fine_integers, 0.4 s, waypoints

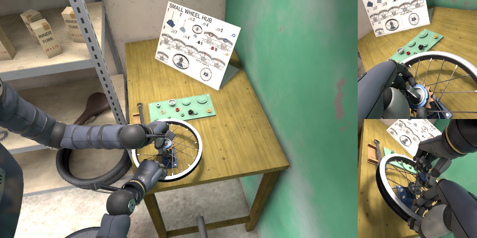R 410 161 78, 18 28 -94, 51 79 34, 9, tips 16 33 124, 22 57 126, 5 58 125, -13 59 122, -28 54 109. L 477 263 96, 22 -5 -97, -33 -94 -2, 26, tips 17 -16 107, 17 -70 108, 6 -43 74, -10 -40 66, -21 -39 59. Base. Camera 475 -289 897, 6 63 -77, 98 -17 -6
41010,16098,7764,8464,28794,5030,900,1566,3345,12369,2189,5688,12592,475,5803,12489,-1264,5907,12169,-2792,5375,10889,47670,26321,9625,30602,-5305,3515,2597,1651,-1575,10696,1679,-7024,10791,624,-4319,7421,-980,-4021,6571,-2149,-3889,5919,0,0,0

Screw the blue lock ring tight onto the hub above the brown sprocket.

41005,16112,7694,8482,28796,4997,0,1636,5443,11569,1999,4489,12150,415,5240,12207,-1244,5590,12064,-2782,5368,10886,47720,26126,9601,24658,-17335,3021,841,1692,-3320,10320,1967,-5616,10174,624,-4319,7121,-980,-4022,6271,-2099,-3939,5669,-11,1,0
